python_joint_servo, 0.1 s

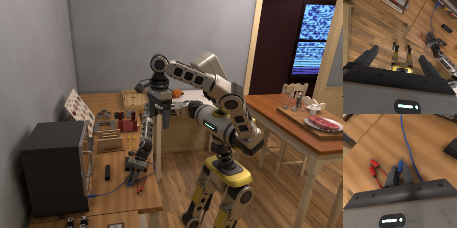R joints 76 55 -109 112 -152 31 58, 484 -149 16, 58 40 -71, 57 -82 0, 18. L joints 148 8 -136 47 -29 110 -154, 461 144 492, 0 0 -100, 0 -100 0, 110. Torso joints 445. Base. Camera 825 921 858, -44 -82 -37, -89 46 3
right.servo_j([1.332, 0.960, -1.908, 1.959, -2.645, 0.534, 1.007])
right.gripper.move(0.018)
left.servo_j([2.581, 0.141, -2.375, 0.822, -0.507, 1.929, -2.690])
left.gripper.move(0.110)
torso.move(0.445)
base.move(0.000, 0.000, 0.000)

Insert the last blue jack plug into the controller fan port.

right.servo_j([1.323, 0.958, -1.905, 1.954, -2.654, 0.531, 1.011])
right.gripper.move(0.000)
left.servo_j([2.579, 0.139, -2.375, 0.817, -0.507, 1.930, -2.691])
